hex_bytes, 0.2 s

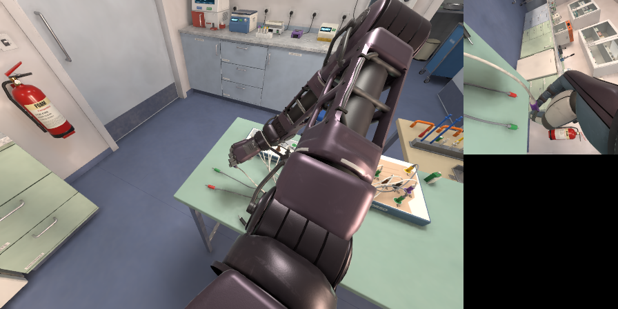R 6 453 370, -44 86 26, -77 -21 -60, 1, tips 13 30 104, 14 50 105, 5 38 53, -9 36 47, -18 35 43. Base. Head -56 48. Camera 1412, 0 74 67, 100 0 0

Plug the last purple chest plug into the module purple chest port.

78769D74586B908B0FFFF8008057FE7FE7F07F3800800800800800800800800800800800800800800
